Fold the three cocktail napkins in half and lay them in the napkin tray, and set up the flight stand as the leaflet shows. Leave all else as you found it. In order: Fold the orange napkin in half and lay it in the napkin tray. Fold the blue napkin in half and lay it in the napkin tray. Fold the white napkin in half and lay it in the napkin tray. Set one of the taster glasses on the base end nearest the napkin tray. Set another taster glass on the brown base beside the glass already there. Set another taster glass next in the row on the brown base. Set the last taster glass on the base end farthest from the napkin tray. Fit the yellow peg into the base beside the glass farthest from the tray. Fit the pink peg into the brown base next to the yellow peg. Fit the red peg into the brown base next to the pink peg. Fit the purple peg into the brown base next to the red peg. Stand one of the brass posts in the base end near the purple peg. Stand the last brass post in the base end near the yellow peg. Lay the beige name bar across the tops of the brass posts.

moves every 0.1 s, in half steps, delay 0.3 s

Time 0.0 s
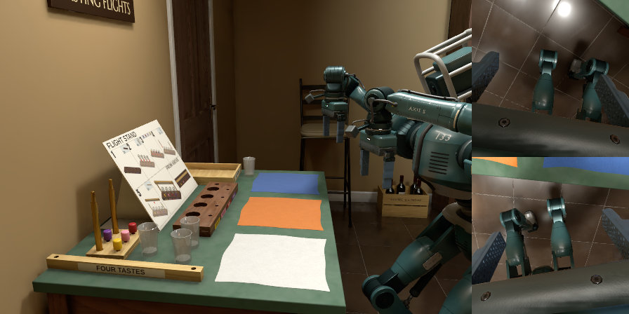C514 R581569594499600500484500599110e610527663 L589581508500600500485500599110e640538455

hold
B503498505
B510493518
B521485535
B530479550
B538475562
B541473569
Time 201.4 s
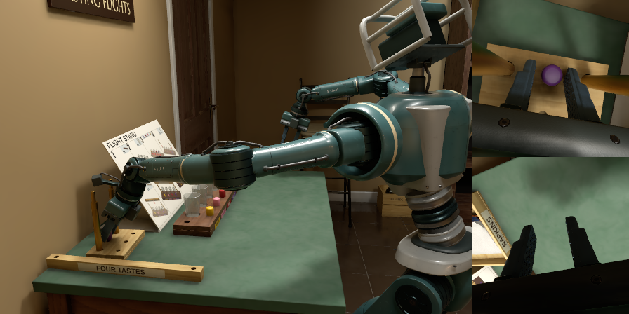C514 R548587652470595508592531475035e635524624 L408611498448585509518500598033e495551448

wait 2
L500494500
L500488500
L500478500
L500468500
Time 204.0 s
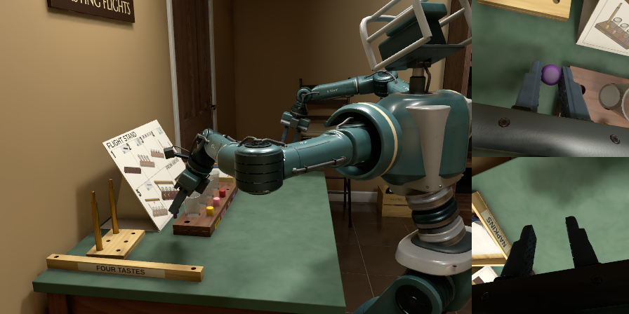C514 R548587652470595508592531475035e635524624 L455596506448585510519500598020e507546429

Re500502500 L557500571e456506567
L536502589
L524500600
L525504603
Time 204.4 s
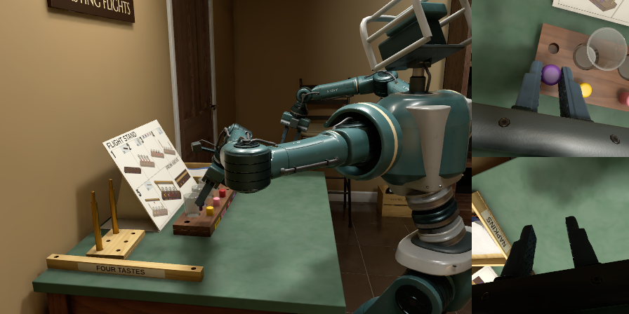C514 R548587651470595508592531475035e635524624 L471595517448585510519499598020e502547435

L523502602
L524502600
L524502600e486502609
L524502600e493496609
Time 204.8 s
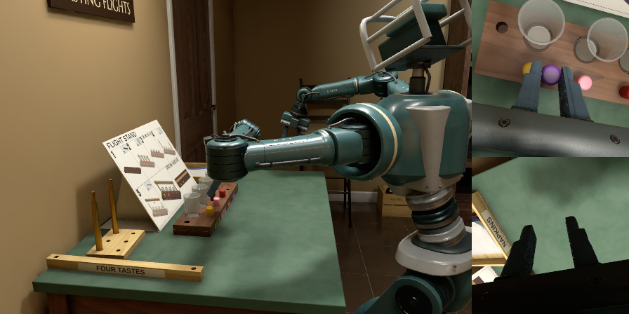C514 R548587652470595508592531475035e635524624 L477595538448585510518499598020e492548456

L523502602
L524502600
L524500600500502500500
L525504596
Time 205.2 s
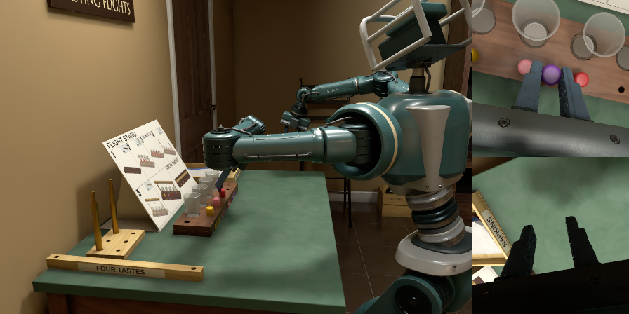C514 R548588651470595508592531475035e635525624 L482596562448585510518499598020e489549485

L515512578
L507522554
L501528540
L501526536
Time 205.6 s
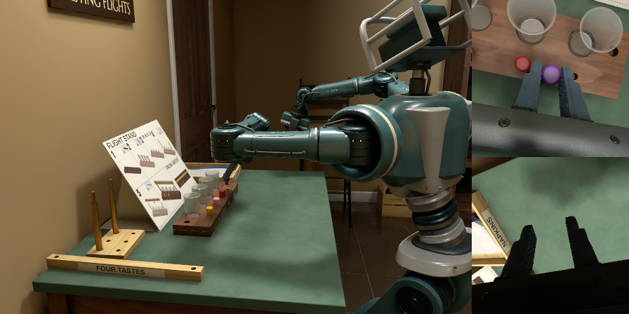C514 R548587652470595508592531475035e635524624 L486597581448585510519500598020e493550504

L501516524
L499506509
hold
hold
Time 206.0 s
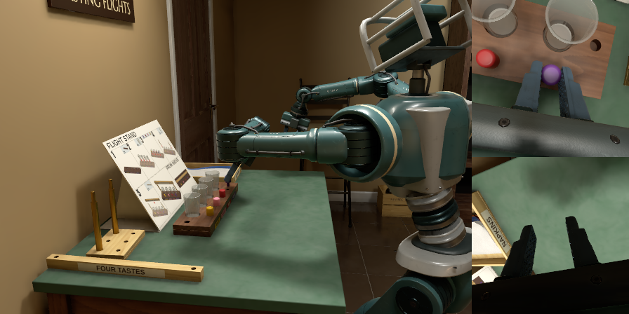C514 R548587652470595508592531475035e635524624 L487602588448585510519500598020e495552510

hold
hold
L500498500
hold
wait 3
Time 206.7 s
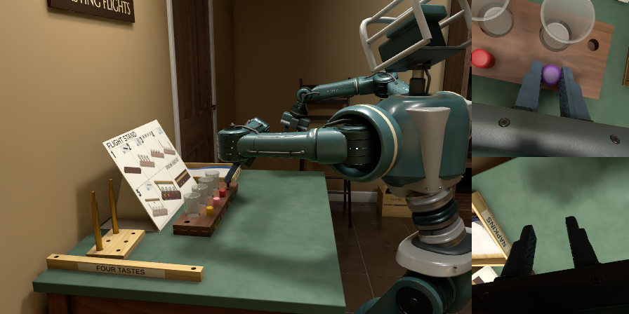C514 R548587652470595508592531475035e635524624 L486602588448585511519499598020e495553511

L499504502
L499508502
L499510502
L500508500
L500508500
L500508500
L500508500
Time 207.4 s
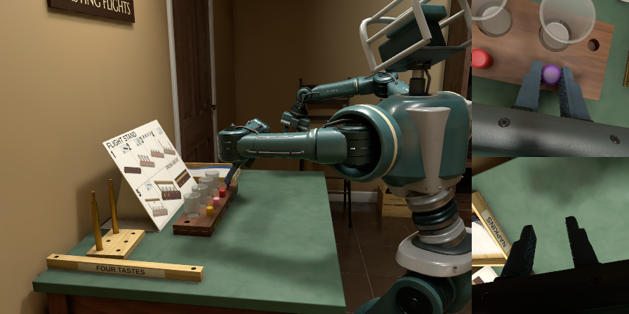C514 R548587652470595508592531475035e635524624 L486603589448585511519499598020e496554511

L500508500e500494500
L500508500e500494500
L500508500e500498500
L500510500e502508501
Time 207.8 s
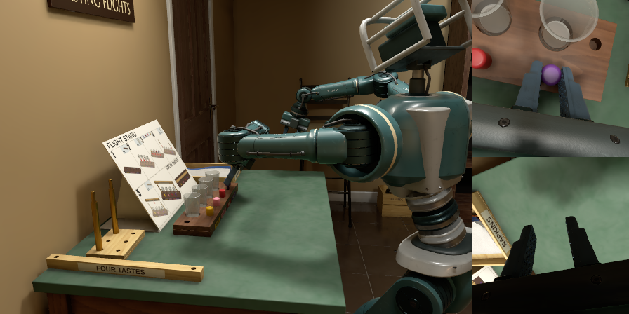C514 R548587652470595508592531475035e635524624 L486605589448585511519499598020e496554511

L500500500
hold
hold
hold
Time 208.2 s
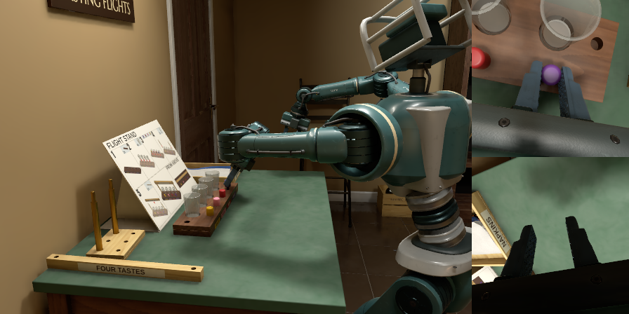C514 R548587651470595508592531475035e635524624 L486606589448584511519499598020e496554511

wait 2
R500500500
L500504500
L500508500
L500514500
L500520500
L500522500
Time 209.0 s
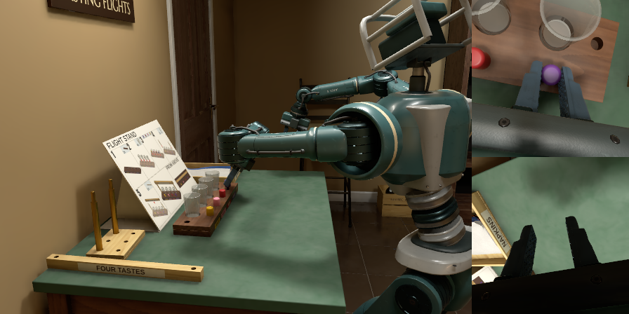C514 R548587651470595508592531475035e635523624 L486606589448585511519499598020e496554511

L500522500
L500522500
L500522500
L500522500
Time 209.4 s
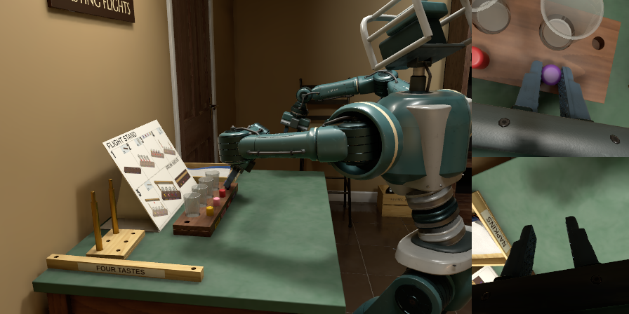C514 R548587651470595508592531475035e635523624 L486607589447584511519499598020e496555511

L500522500
L500524500
L500526500
L501528498
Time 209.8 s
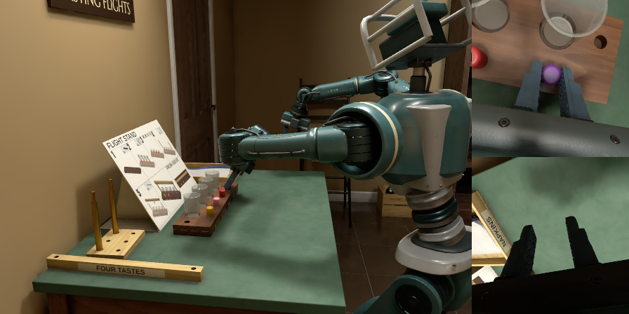C514 R548587651470595508592531475035e635523624 L486608589447584511519499598020e496556511

hold
L501530498498500496500
hold
hold
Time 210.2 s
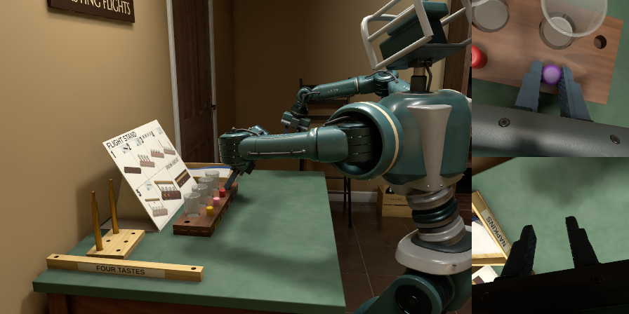C514 R548587651470595508592531475035e635523624 L486608589446584511519499598020e496556511

L500512500499500497500
L500518500498500496500
L501516498
L501512498
L501506498
L501504498
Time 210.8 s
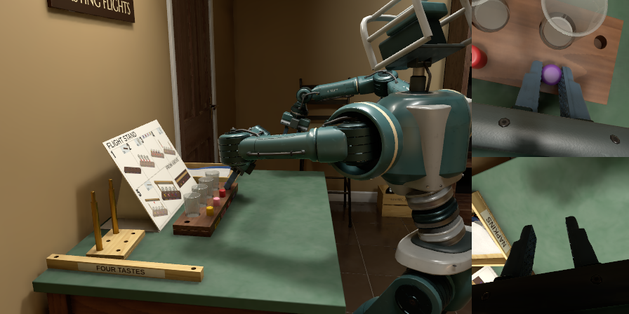C514 R548587651470595508592531475035e635524624 L486608589447584511519499598020e496556512

L501502498
L501502498499500497500
hold
hold
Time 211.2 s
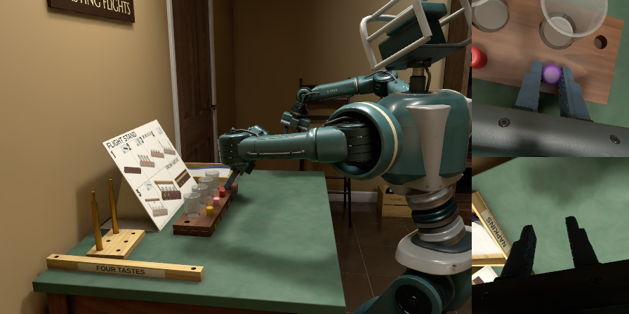C514 R548587652470595508592531475035e635524624 L486608589447584511519499598020e496556511

L501500498
L501496498
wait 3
L500500500
hold
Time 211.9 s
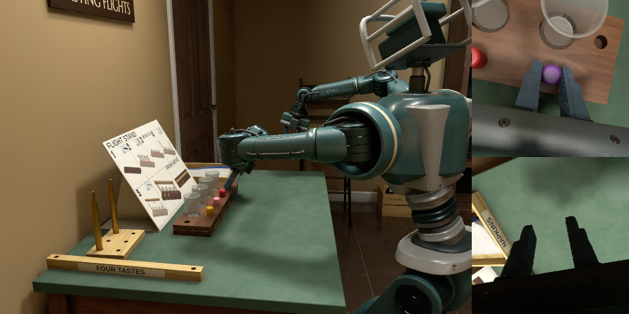C514 R548587652470595508592531475035e635523624 L486608589448585511519499598020e496556511

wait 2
L501498498500500500506
hold
L500500500500500500514
hold
L500500500
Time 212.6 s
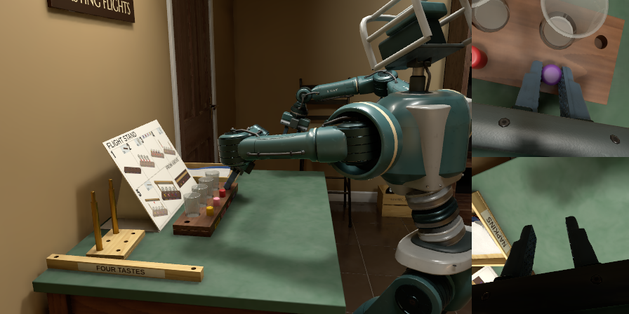C514 R548587652470595508592531475035e635523624 L486608589448585511519499598020e496556511

hold
L506492499500500500503
L515474495
L525458494500500500503
